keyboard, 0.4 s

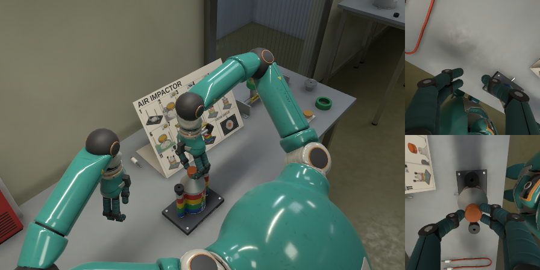R -31 764 678, 1 100 0, 74 -1 -67, 25, tips 0 -22 146, 12 20 146, -12 20 147. L -217 763 542, 2 100 0, 19 0 98, 33, tips 0 25 145, 12 -24 147, -12 -25 147. Base. Camera 957, 0 68 73, 100 0 0

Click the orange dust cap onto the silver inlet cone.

R> r4 x15 L> x1
